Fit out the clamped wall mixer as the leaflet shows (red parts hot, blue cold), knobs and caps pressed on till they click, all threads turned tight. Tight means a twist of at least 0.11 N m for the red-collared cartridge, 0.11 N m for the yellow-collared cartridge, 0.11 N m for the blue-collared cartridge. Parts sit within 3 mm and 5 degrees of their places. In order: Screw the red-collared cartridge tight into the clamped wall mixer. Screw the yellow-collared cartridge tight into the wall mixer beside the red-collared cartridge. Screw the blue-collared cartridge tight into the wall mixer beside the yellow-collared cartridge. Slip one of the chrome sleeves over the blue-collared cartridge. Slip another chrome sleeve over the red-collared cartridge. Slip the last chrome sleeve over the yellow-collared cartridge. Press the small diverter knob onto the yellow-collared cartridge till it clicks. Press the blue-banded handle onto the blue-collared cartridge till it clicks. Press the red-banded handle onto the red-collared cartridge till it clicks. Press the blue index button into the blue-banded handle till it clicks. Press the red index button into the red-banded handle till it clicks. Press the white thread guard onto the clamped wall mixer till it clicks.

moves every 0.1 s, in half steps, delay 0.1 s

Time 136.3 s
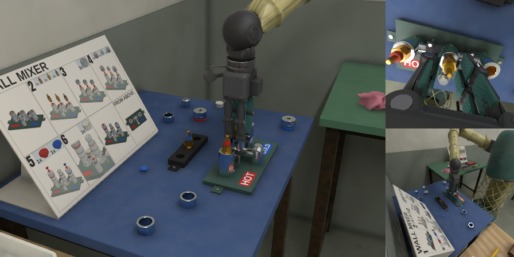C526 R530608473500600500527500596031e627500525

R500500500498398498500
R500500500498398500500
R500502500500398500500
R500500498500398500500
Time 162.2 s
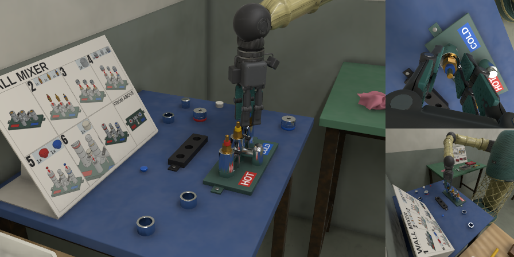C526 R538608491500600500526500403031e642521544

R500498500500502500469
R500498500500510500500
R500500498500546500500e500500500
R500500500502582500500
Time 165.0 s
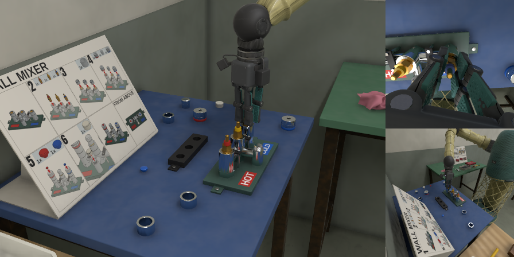C526 R538608491500600500574500567016e638498534

R500500500500550500500
R500500500500578500500
R500500500502596498500
R500500500502602498500
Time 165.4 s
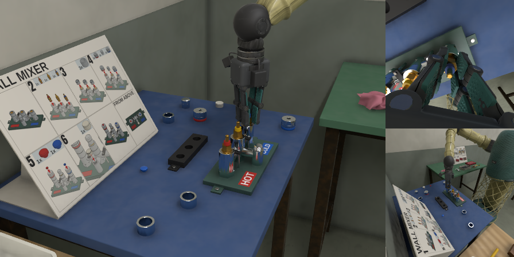C526 R538608491500600499597500524016e636493531

R500500500502604500500
R500500500502604500500
R500500500502604498500
R500500500502604498500
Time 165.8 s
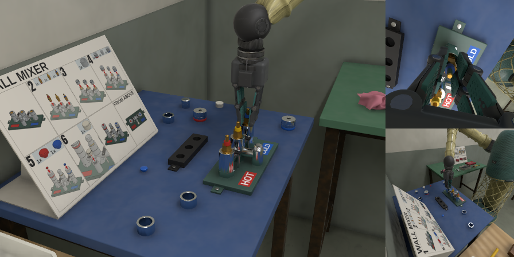C526 R538608491500600499585500448016e634486524

R500498500502580500500
R500498500500536500500
R500498502500508500500
hold
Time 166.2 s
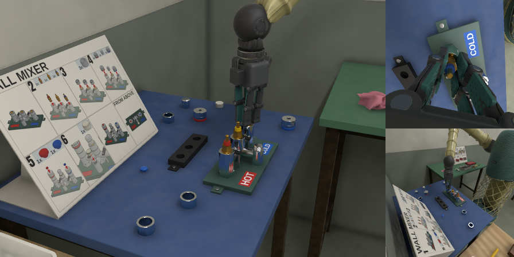C526 R538608491500600499553500415016e633482520

hold
R500500500
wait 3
R500500500500500500515
R500498500500490500500
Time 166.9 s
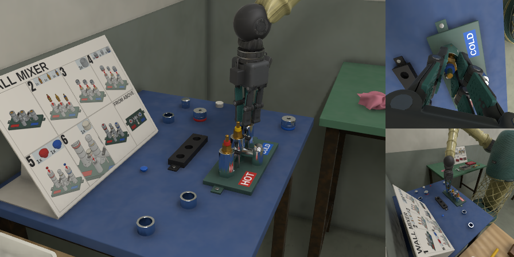C526 R538608491500600499553500415016e633482520

R500498500500452500500
R500500500500414500500
R502502500500396498500
R500500500500394500500
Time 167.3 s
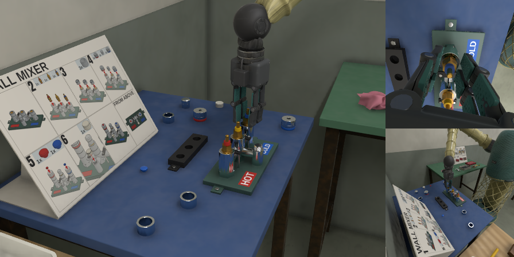C526 R538608491500600500590499456031e635488526

R500500498500394500500
R500500500500394500500
R500502500500394500500
R500500500500398500500
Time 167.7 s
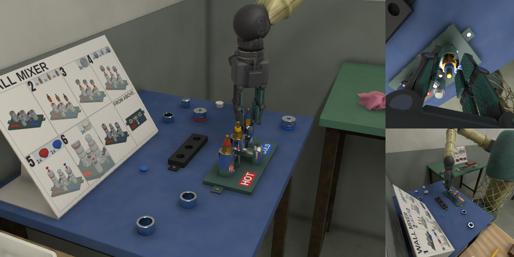C526 R538608491500600500594500535031e637496532

R500500498500398500500
R500500498498398500500
R500500500498398500500
R500500500500400500500
